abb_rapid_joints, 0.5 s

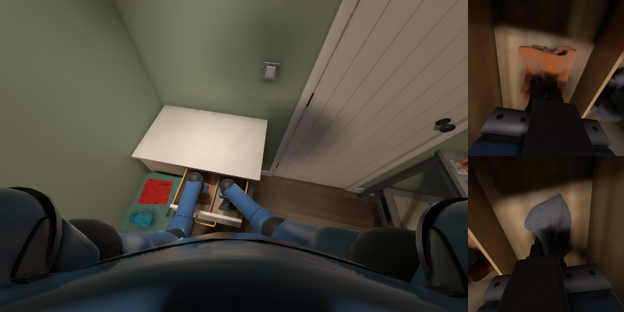R joints -40 12 57 0 -69 51, 382 41 684, 0 0 -100, -18 -98 0, 15. L joints -1 0 73 0 -73 -9, 413 207 688, 0 0 -100, -19 -98 0, 16. Torso joints 737. Base. Head 1 58. Camera 99 2 1649, 53 1 -85, 2 -100 0
T_ROB_R: MoveAbsJ [-40.4,12.2,57.0,-0.1,-69.1,51.0], vmax, fine, tool0;
T_ROB_R: g_MoveTo 14.9;
T_ROB_L: MoveAbsJ [-1.4,0.4,72.9,0.1,-73.2,-9.4], vmax, fine, tool0;
T_ROB_L: g_MoveTo 15.5;
Set_torso [737.2];
Set_base [0.0,0.0,0.0];
Set_head [1.4,58.0];

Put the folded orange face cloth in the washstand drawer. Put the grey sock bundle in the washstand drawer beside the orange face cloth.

T_ROB_R: MoveAbsJ [-40.4,12.5,56.1,-0.1,-68.5,51.0], vmax, fine, tool0;
T_ROB_R: g_MoveTo 54.9;
T_ROB_L: MoveAbsJ [-1.4,0.6,72.0,0.1,-72.6,-9.1], vmax, fine, tool0;
T_ROB_L: g_MoveTo 55.6;
